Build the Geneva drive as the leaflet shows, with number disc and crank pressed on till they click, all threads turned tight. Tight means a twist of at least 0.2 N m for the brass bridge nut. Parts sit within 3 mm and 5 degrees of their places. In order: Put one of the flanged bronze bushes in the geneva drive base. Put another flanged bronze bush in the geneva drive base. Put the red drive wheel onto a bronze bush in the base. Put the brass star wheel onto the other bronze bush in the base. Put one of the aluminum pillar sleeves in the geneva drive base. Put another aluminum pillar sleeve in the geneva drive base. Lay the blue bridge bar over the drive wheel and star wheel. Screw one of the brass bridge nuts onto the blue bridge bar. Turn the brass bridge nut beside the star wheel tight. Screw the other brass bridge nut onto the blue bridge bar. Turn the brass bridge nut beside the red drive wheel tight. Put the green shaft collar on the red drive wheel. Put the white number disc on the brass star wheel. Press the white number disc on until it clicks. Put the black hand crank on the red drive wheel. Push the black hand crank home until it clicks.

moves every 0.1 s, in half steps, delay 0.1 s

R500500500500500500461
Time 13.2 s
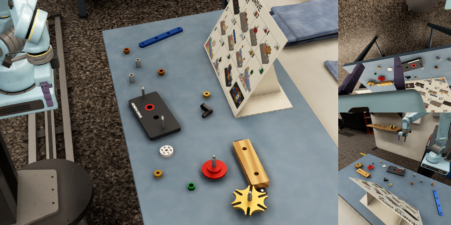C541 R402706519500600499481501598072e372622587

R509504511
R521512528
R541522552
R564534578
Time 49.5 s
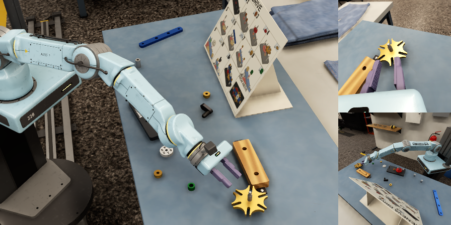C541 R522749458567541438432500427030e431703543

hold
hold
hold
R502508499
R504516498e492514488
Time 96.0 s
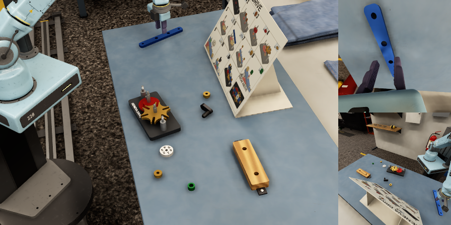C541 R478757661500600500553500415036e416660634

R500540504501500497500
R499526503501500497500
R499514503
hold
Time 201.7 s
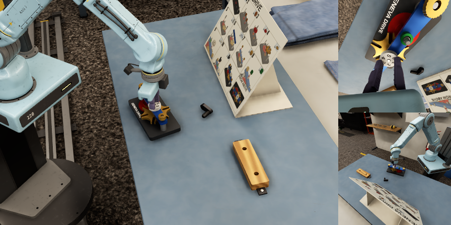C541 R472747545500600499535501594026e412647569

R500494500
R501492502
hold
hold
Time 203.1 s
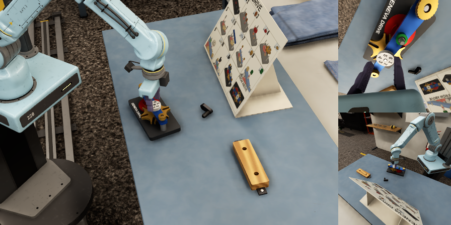C541 R473746547500600500535500594049e412646569

R499514498
R499508498
R499504498
hold
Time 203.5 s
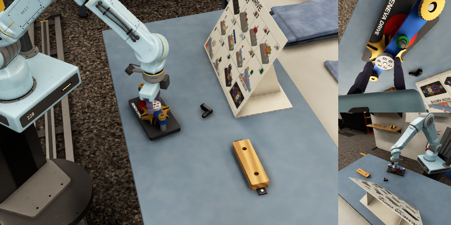C541 R473749547500600500535500594049e413648569

hold
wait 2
R500500500499500498460
R500500500499500498460
R500500500500500500460
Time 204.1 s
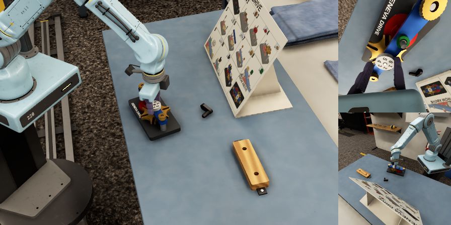C541 R473749546501600499535500594045e413648569

R500500500501500502460
hold
hold
hold
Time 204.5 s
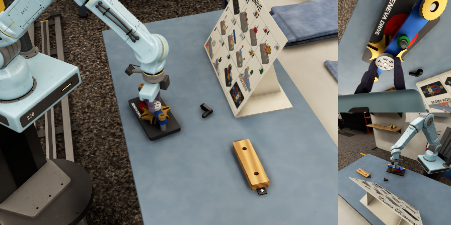C541 R473749546500600500535500594038e413648569

R501496502
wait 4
R500500500
hold
hold
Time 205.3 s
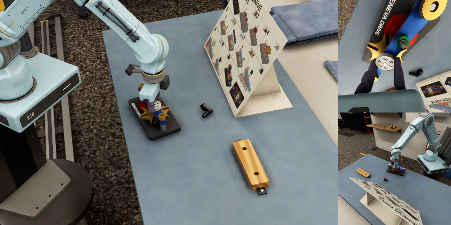C541 R473749546500600500535500594038e413648569

hold
R500500500500500500510
R500500500500500500509
hold
hold
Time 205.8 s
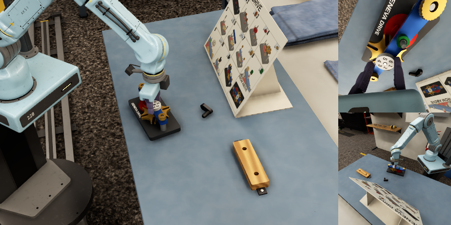C541 R473749546500600500535500594047e413648569

R501496502500498500500
R505484502499496498500
R521470502499484498500
R546454499500458496500
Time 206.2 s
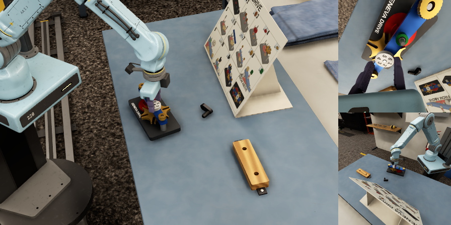C541 R474747547501600499532500595047e412647569

R568454495501436493500
R584472492500422491500
R592498494501416488500
R594518495504414489500
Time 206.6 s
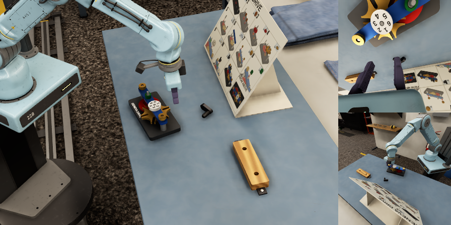C541 R490739546506600501482500598047e415651565

R586534496505420491500
R565554499503440492500
R544558500502460495500
R522546501501482497500
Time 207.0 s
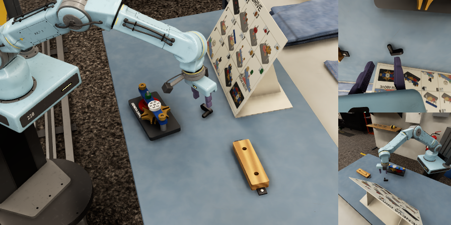C541 R506748545509599508435500576047e425669557

R508530503
R501512502
R500504500500500500500
hold
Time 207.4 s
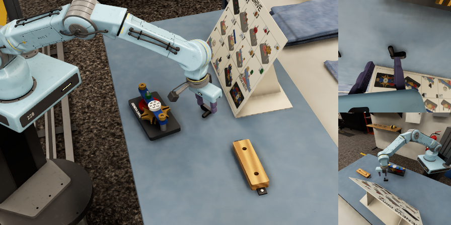C541 R508753545509599508431500573047e428675556

hold
hold
R501518502500498500476
R503534503
R506544504
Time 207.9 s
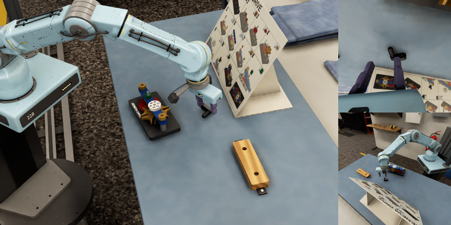C541 R508756545509599509430500572044e428676556

R506544504
R503536503
R504522500
R502508499
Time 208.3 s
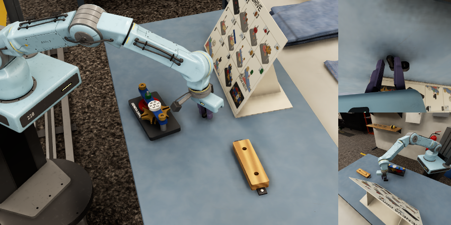C541 R509764546509599509430500572023e431681556

hold
hold
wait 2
R500500500500500500477
hold
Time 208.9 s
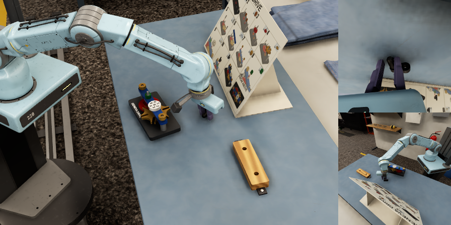C541 R509764546509599509430500572023e431682556

hold
hold
hold
hold
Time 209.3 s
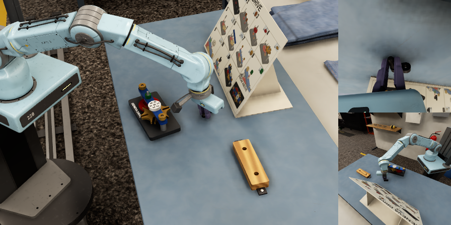C541 R509764546509599509430500572013e431682556

R500492500
R500476500
R496452500497498503500
R485428500489494509500
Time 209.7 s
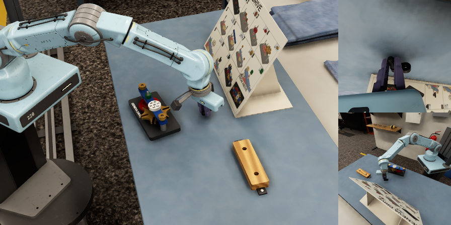C541 R509761546509599508430500572012e431681556

R469412503473488523500
R444408508456480540500
R432426509443474548500
R426446507433472550500
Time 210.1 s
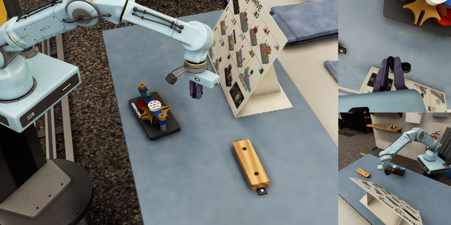C541 R501743547488598484423501563012e430671566

R426464507428472550500
R426472507427472546500
R429474508424472541500
R432476509420472536500
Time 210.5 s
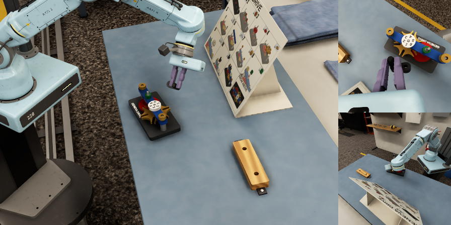C541 R484735548467568434411501546012e430664589

R438482513425472532500
R447492513433476526500
R460506509448482517500
R480522505471490509500
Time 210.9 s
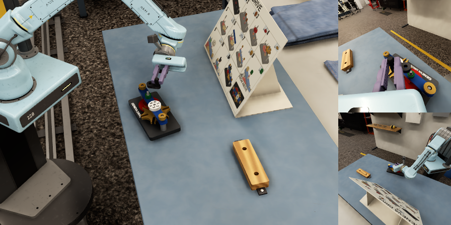C541 R472732551473517405404501528012e429665612

R492524501
hold
hold
hold
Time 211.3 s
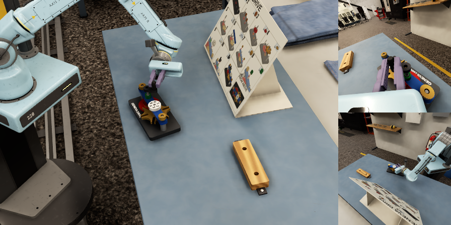C541 R470735551475509404403500525012e430670617

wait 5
R500502500
R501506502
R502508504
R502508504
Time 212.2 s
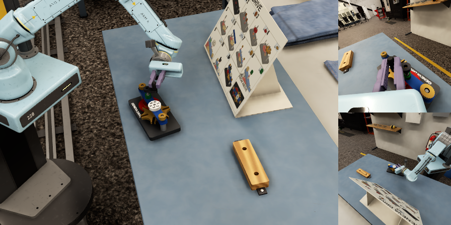C541 R470736552475509404403500525012e431671617

R499506503501500502500
R501508502
R501510502
R500510500
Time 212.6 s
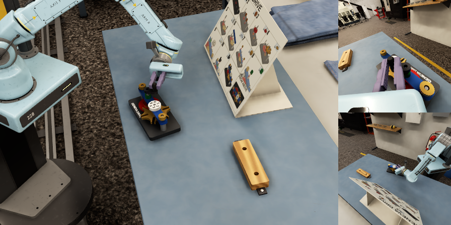C541 R471738552475509404403500525012e431672617

R500510500
R500510500
R500508500
hold
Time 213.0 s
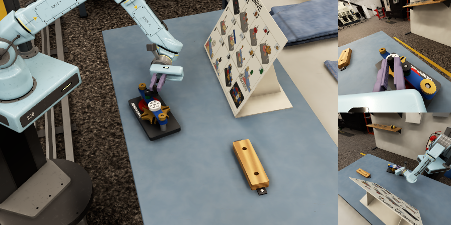C541 R471740552475509404403499525012e432673617

hold
hold
hold
R500500500
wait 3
R500500500500500500514
hold
hold
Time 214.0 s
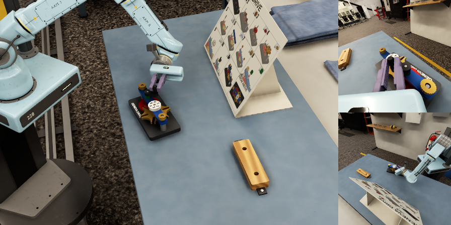C541 R471740552475509404403499525013e432674617

hold
hold
R496500500
R494502501502500499500
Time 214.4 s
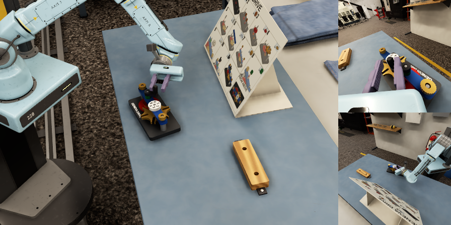C541 R470740552475509404403499525026e432674617

R495500502507500497500
R496502502517502494500
R497504499535504491500
R500504500549504487500
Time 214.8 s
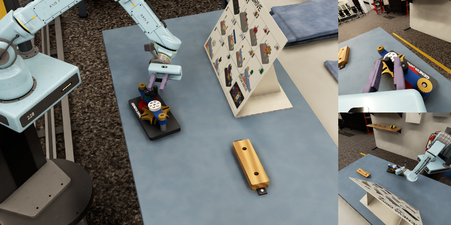C541 R469740553474520405403500526026e431670615

R500502500554504484500
R501504502556504483500
R501504502558504482500
R499506503558504482500
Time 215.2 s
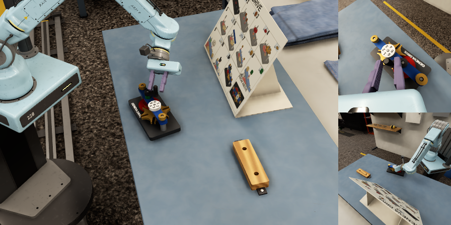C541 R469741553477559422404500529026e424656600

R499504503558506482500
R501504502557506481500
R502504504557504481500
R501504502557504481500
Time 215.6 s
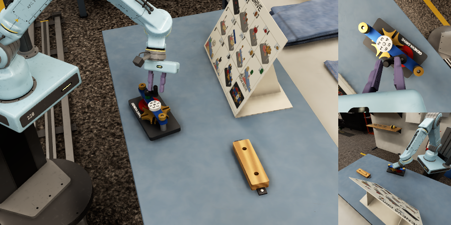C541 R470742553485588456405500532026e415646583

R501504502555504481500
R501502502549504482500
R501502502537504485500
R499502503525502491500
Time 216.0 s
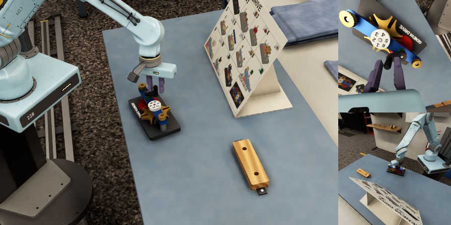C541 R470743554498600492406501535026e407643566

hold
hold
hold
hold
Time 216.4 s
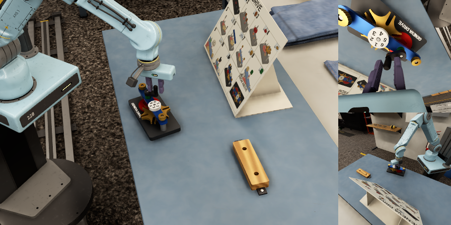C541 R470743554500600499406500535026e404643560

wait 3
R502502499
R504502498
R503504497500498500500
R503504497
R502502499500498500500
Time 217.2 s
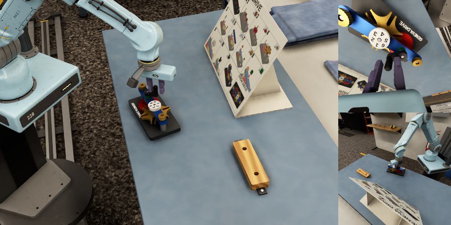C541 R470743554500600499406500534026e405644560

hold
hold
hold
R502500499500502500474
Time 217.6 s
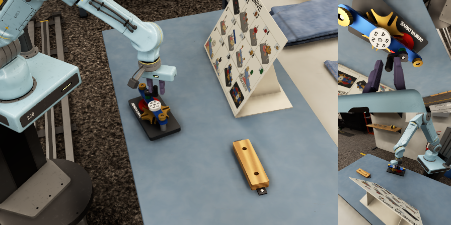C541 R470744554500600499406500534026e405644560

R503500497500508500500
R500500496500524500500
R498500495500540500500
R495502494500552500500
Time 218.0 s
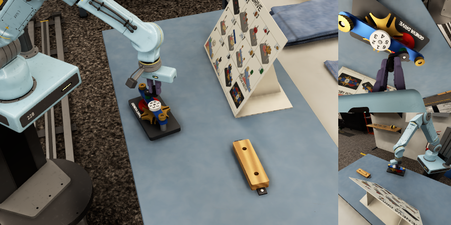C541 R471744553500600499411500546013e405644560

R494502492500558500500
R493502494500560500500
R491500495500560500500
R491502495501562502500
